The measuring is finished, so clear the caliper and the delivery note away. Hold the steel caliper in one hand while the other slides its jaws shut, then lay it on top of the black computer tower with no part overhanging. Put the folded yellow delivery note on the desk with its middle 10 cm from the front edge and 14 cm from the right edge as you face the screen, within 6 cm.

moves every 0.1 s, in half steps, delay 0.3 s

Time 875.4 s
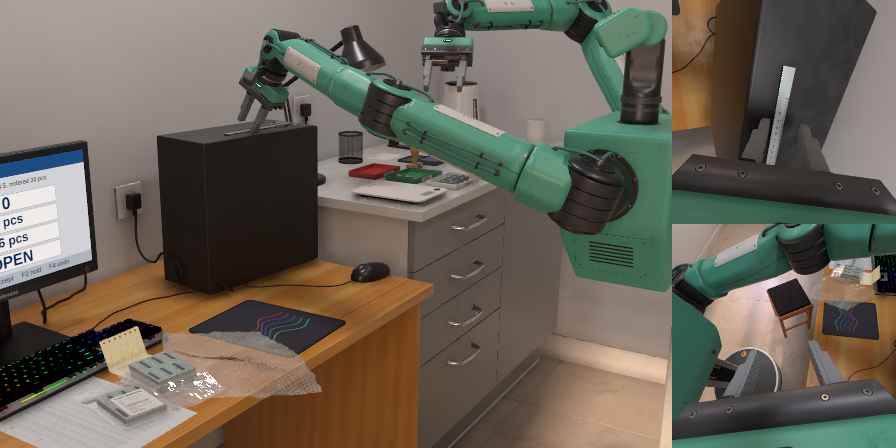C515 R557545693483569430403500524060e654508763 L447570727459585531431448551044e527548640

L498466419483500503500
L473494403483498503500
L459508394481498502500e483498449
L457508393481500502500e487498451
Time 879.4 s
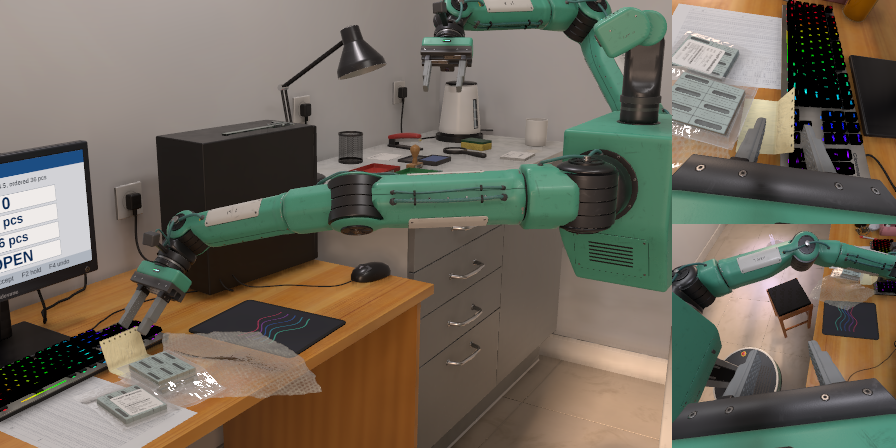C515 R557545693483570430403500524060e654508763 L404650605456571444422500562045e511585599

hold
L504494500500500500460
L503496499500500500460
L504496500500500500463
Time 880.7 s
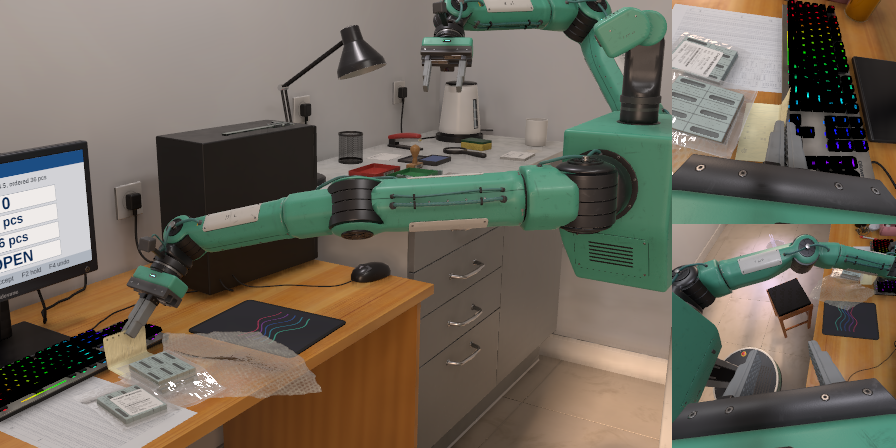C515 R556545693483570430403500524060e654508763 L403650602456571444422500562002e511587599

L549418536500530500500
L566438547500532500500
L579464558500534500500
L584488565501534498500
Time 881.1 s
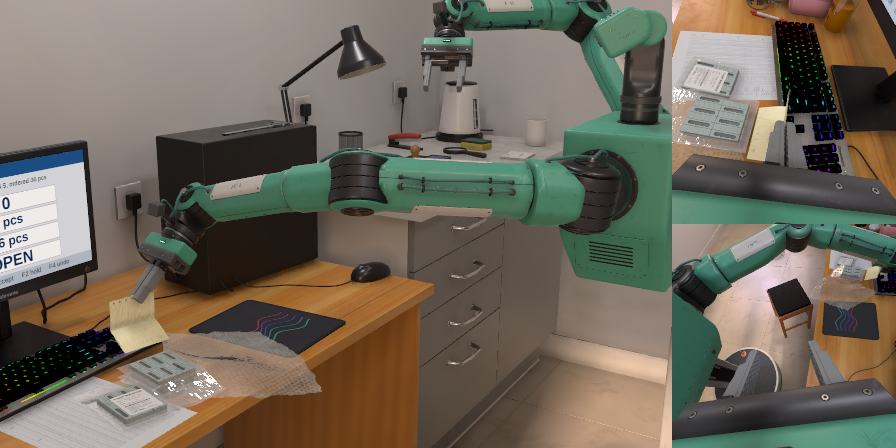C515 R557545693483570430403500524060e655508763 L408633607449570451430500572002e511573586

L586502566499532497500e513482466
L587506566498530499500
L589506567500530500500
L589508567500532500500
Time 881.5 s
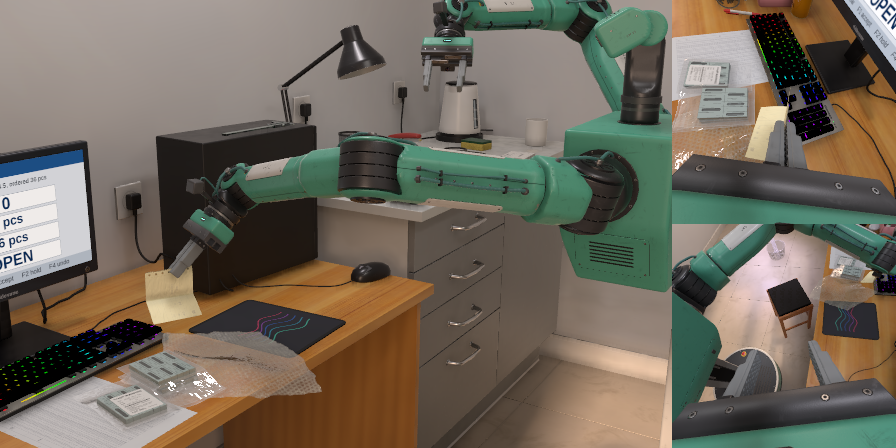C515 R557545693483570430403500524060e654508763 L424626619439571465450500587002e516563570

L589508567501532498500e504494493
L589508567501532498500
L589508567500532500500
L591512568500532500500
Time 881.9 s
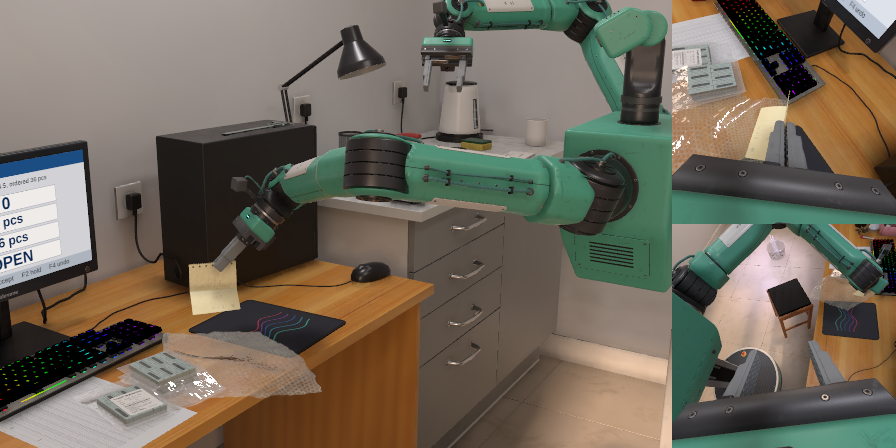C515 R557545693483570430403500524060e654508763 L443628634432570480472500596002e518561564

L589510567500530500500e495496513
L589508567500530500500e495490520
L591508568498532499500
L590510566498532499500
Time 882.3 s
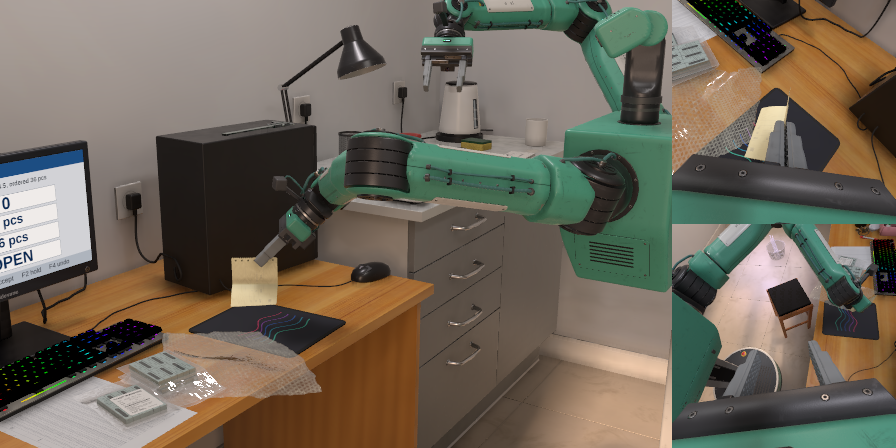C515 R557545693483570430403500524060e654508763 L462630649429571497495500600002e518561563

L590512566500532500500
L590510566501530498500
L592510567501530498500e490496546
L592510567500532500500e490494551
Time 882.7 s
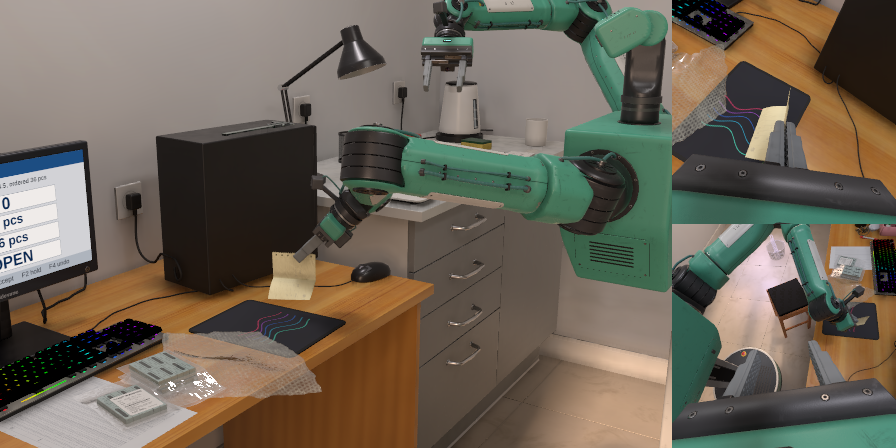C515 R557545693483570430403500524060e654508763 L482632663430571513519500598002e517560568

L592512567500532500500e490498555
L587516566500530500500e489504562
L581524566500528500500e490512569
L562538558500518500500e489522571
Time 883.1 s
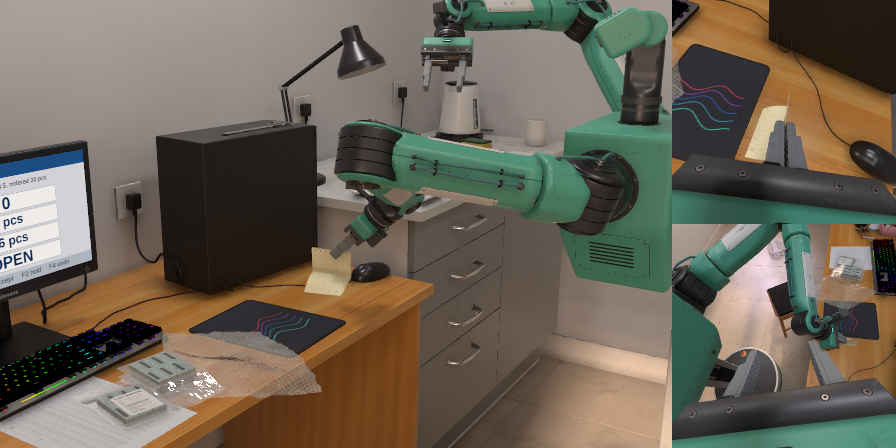C515 R557545693483570430403500524060e654508763 L502635678436571529541500591002e515559577

L539550547e492534570
L520546530e494532551
L512536517
L507528508
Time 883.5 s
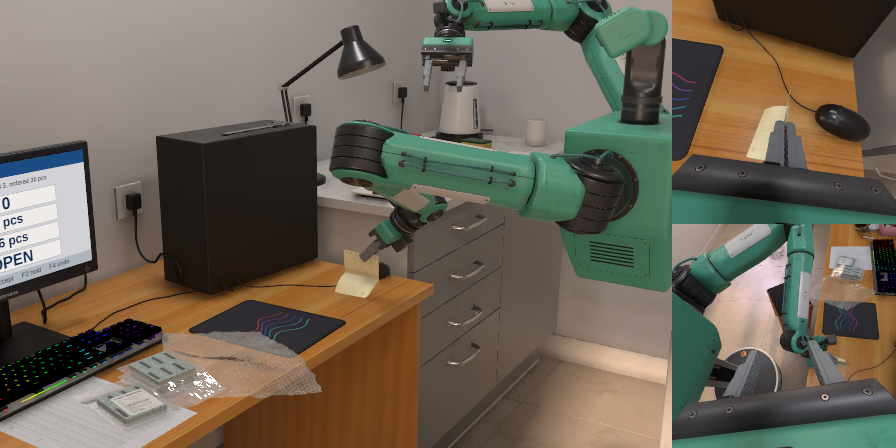C515 R557545693483570430403500524060e654508763 L517642691441571539555500583002e513561592

L504524504
L503514504
L502504501
hold
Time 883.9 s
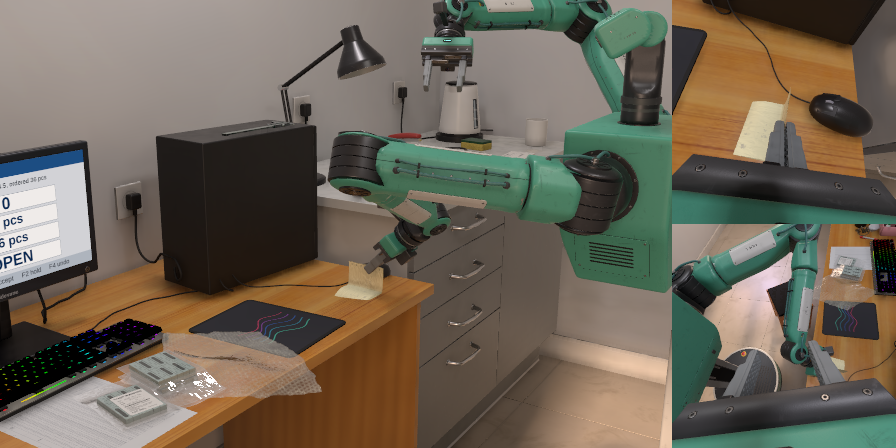C515 R557545693483570430403500524060e654508763 L519650695441571539555500583002e512567601

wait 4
L501498498
hold
hold
hold
L500500500500500500540
L500500500500500500540
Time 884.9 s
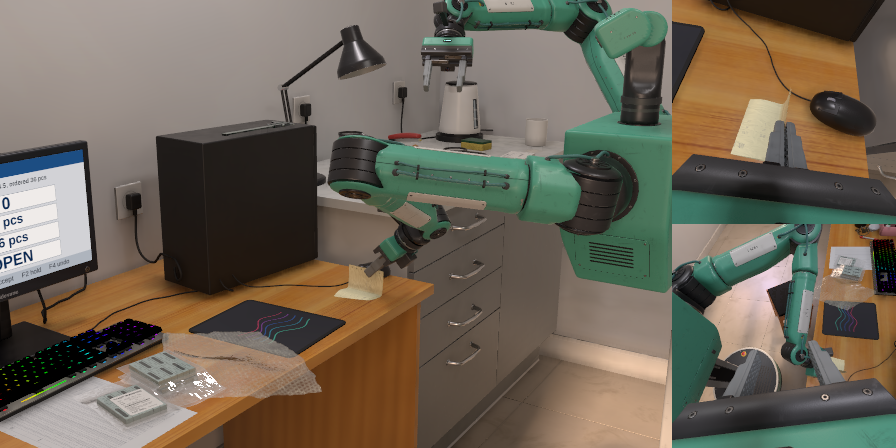C515 R557545693483570430403500524060e654508763 L519651695441571539555500583002e512569601

L503498499502500501536
hold
L503498499500500500500
hold
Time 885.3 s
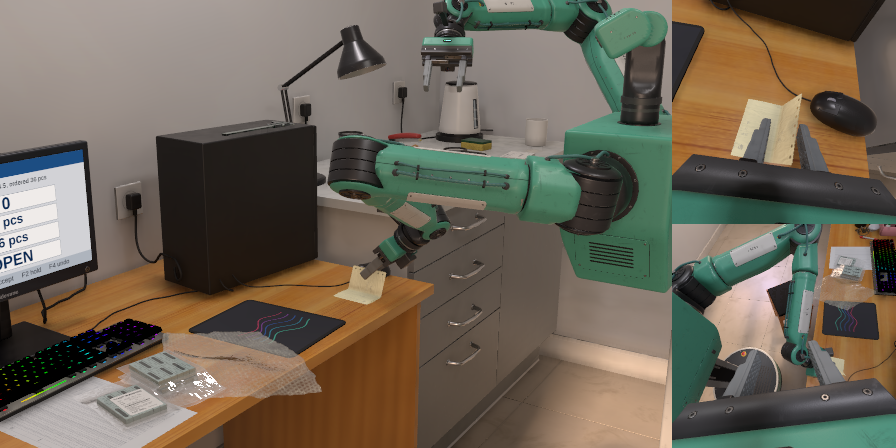C515 R557545693483570430403500524060e654508763 L519652695441571539555500583041e512569601

L506490496
L516478490
L530462481
L543446472
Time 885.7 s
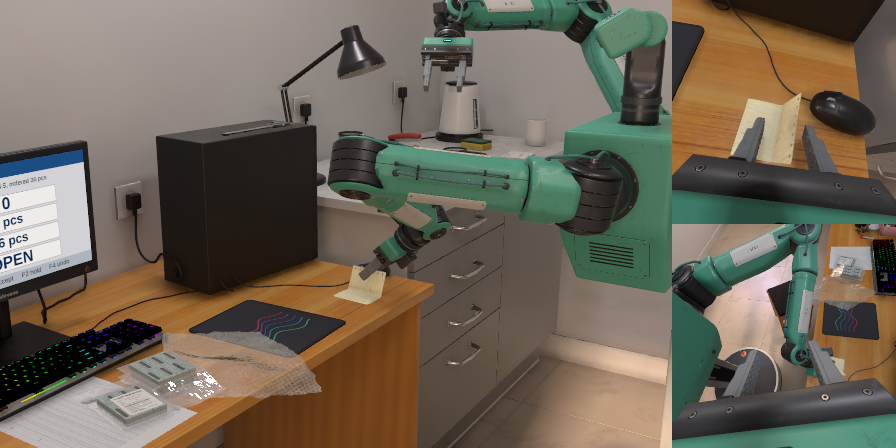C515 R557545693483570430403500524060e654508763 L519651695441571539555499583048e511569601

L551438465
L552438464
L547448470
L533464479e504472496
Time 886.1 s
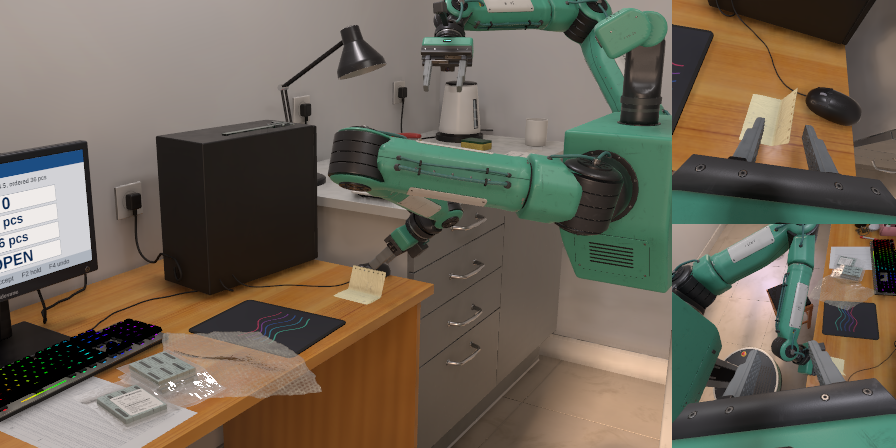C515 R557545693483570430403500524060e654508763 L526642690441571540555499583048e512565599

L520478488
hold
hold
hold
